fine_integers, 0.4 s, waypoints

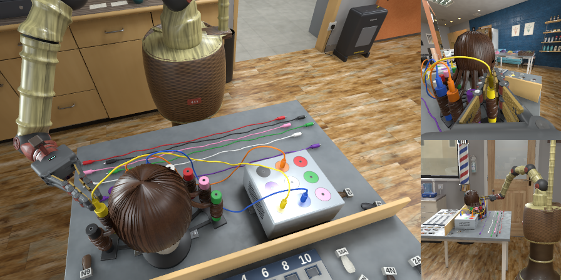R 687 -330 169, 79 61 -3, 61 -79 1, 12. Base. Camera 1037 -116 674, -66 14 -74, 23 97 -2
68733,-32973,16920,-18687,-6556,-18273,1186,0,0,0

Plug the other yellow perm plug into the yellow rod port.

68759,-32911,15496,-18830,-6544,-18170,0,-2,-3,-3
